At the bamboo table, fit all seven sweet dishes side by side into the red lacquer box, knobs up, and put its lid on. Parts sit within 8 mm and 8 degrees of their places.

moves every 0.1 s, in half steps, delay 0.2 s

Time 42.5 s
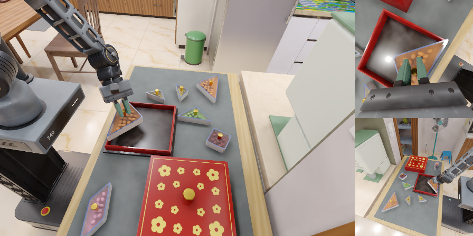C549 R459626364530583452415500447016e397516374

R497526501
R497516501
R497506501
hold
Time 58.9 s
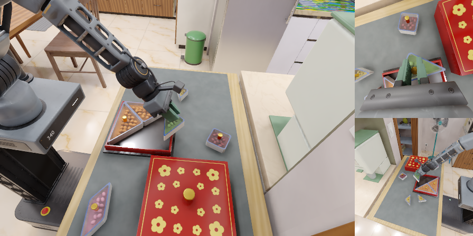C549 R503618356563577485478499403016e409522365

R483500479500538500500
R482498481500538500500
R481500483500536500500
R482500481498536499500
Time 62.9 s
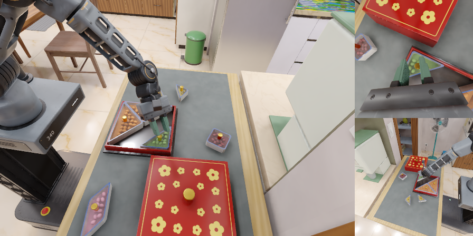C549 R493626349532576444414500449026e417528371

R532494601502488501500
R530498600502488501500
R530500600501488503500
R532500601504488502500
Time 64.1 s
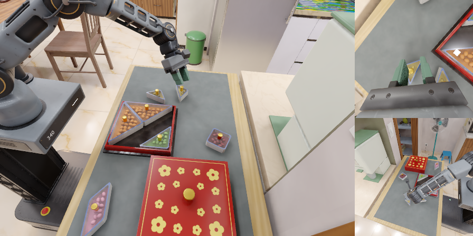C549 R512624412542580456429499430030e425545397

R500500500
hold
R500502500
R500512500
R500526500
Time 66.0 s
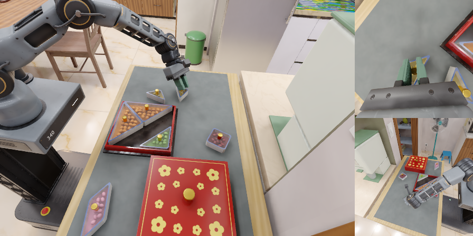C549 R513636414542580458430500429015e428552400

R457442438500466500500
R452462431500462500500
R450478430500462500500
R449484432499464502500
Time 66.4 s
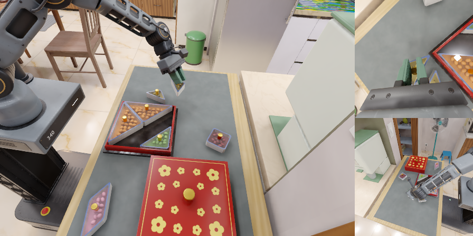C549 R507620406549580465442500418015e418535392

R449488432499464502500
R452492431500462500500
R452494431501462498500
R449496432500462500500
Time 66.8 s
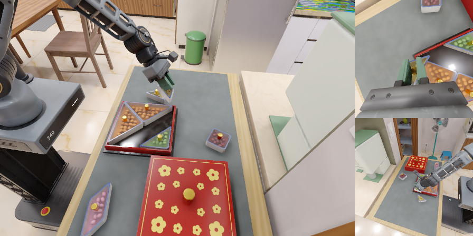C549 R496617391557580480467500406015e407522380

R446500433499462502500
R448502434499462502500
R449502432498462504500
R447502431500462504500
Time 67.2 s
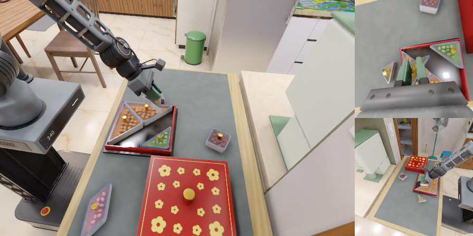C549 R487615378561579495492500400015e396515370

R445504430500462504500
R443508430500462500500
R445514430501462498500
R451522433501464498500
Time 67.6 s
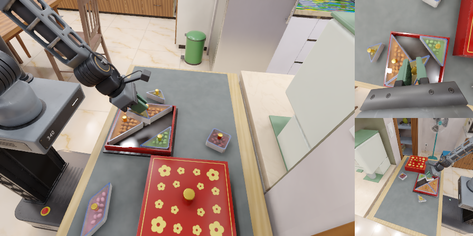C549 R476616364558581512521500402015e389513363

R464534452501472498500
R482538472501484498500
R493526491
hold
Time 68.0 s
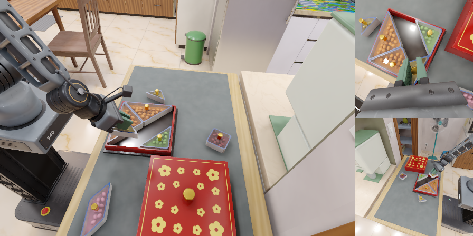C549 R464620348553579529548500412015e390514355

hold
hold
R501506498
R499512497497500501500
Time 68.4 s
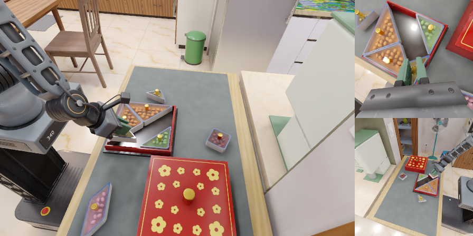C549 R463624347553579530550500414015e392515353

R499518497
R500522500
R500528500
R497532501
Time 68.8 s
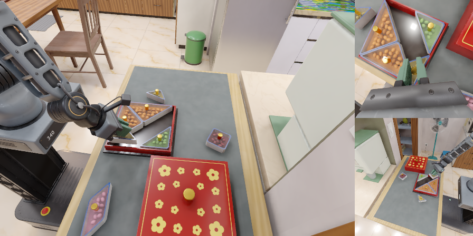C549 R463626347552580529550499414015e394516353

R494528499
R493518497
R494508498
hold
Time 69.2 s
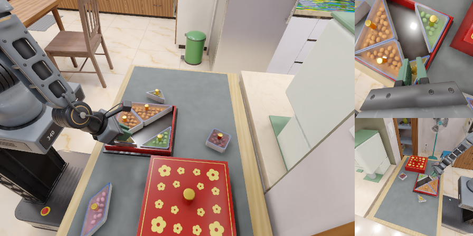C549 R463632347552580529550499414015e399518350

hold
hold
R500500500501500498511
hold
hold
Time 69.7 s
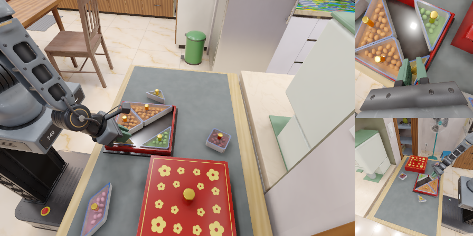C549 R462634346552580529550499414015e400519349

hold
hold
hold
hold
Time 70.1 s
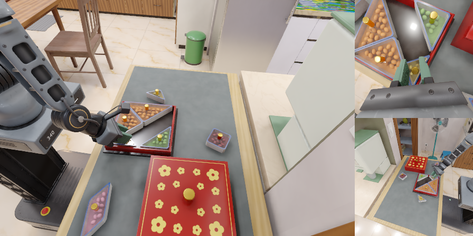C549 R462634346553580530550499414026e400519349

hold
R498476495499502502500
R496454483499508502500
R493452451499520502500
R491464420499530502500
R490478404499536502500
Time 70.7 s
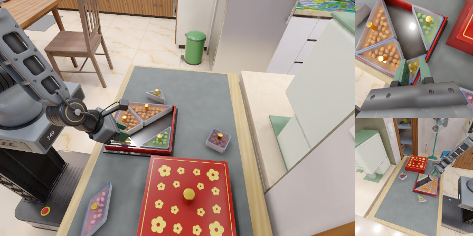C549 R461627344554580527547499412026e395516351

R488488403499538502504
R488496403499540502500
R486500402501540503500
R486500402500538504500
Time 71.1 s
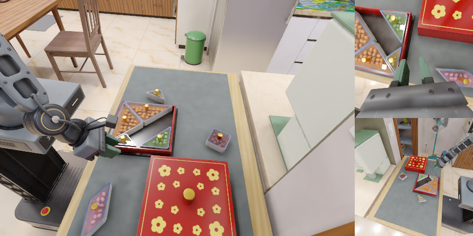C549 R459623326557581514525499403026e389515349

R486500402498538504500
R487502400498538504500
R485508404499538502500
R489514425499530502500
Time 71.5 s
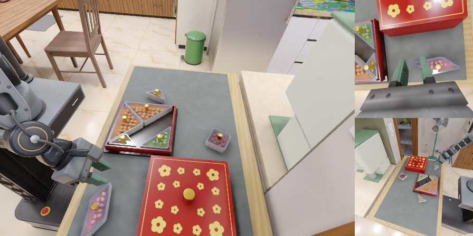C549 R456623305557582498497500400030e389516344

R493518451499520502500
R497512477
hold
hold
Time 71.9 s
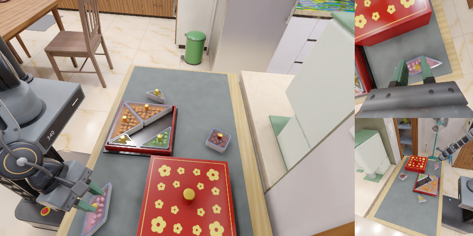C549 R454626289554583486475499403030e391519338

hold
R502514501
R502528501
R500540500
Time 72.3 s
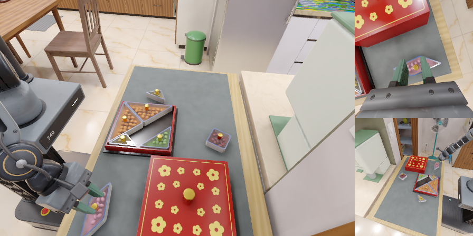C549 R454626288554583485475499403030e391519337

R500542500500502500470
R500534500
R500520500500500500500
hold
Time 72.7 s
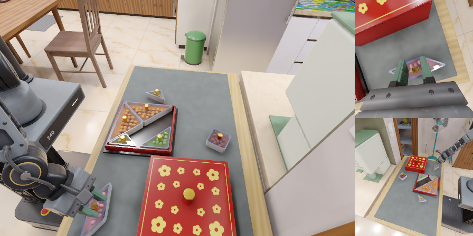C549 R454633289554583485474499403030e395522333

hold
R500500500
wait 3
R500484500
R501464503
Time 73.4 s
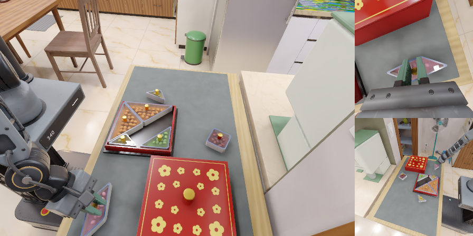C549 R454636289554583485474499403016e396524332

R508444517
R519434537500502500500
R530442557500504500500
R540458570500504500500
